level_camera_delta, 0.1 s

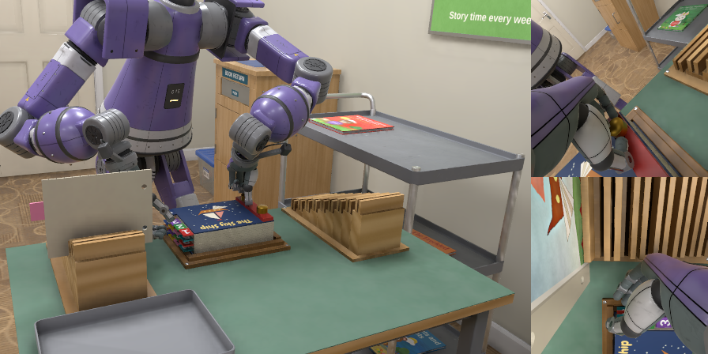R -189 446 1021, 86 50 -11, -49 87 6, 27, tips 15 26 124, 21 68 125, 4 68 125, -12 69 122. L -28 467 1230, 0 100 1, 21 1 -98, 18, tips 17 -24 106, 17 -70 107, 6 -44 75, -10 -40 66. Base. Camera 538, 1 31 95, 100 -4 0

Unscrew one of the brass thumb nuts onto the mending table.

R500500500500500500501t500500500i500501500m500500500r500500500 L500499500500500500495t501497500i501504500m500500500r500500500 B500500500
